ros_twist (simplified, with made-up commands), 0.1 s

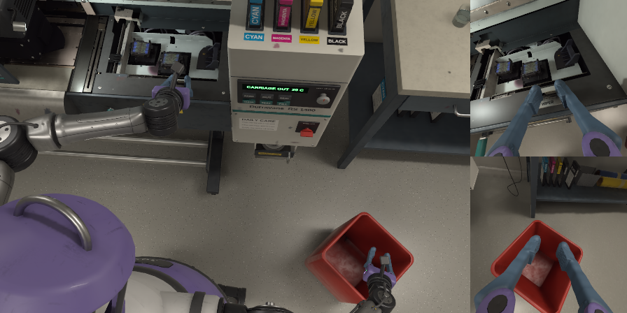R 267 -657 595, 72 -26 -65, -34 -94 0, 30. L 638 -10 1001, 79 0 -61, 0 -100 0, 23. Camera 127 -211 1873, 33 4 -94, 8 -100 -2

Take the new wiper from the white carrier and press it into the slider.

right_twist: {linear: {x: 0.044, y: 0.133, z: 0.127}, angular: {x: 0.08, y: -0.05, z: 0.45}}
right_gripper: {position: 0.033}
left_twist: {linear: {x: -0.108, y: -0.043, z: 0.065}, angular: {x: -0.07, y: 0.09, z: -0.14}}
left_gripper: {position: 0.000}
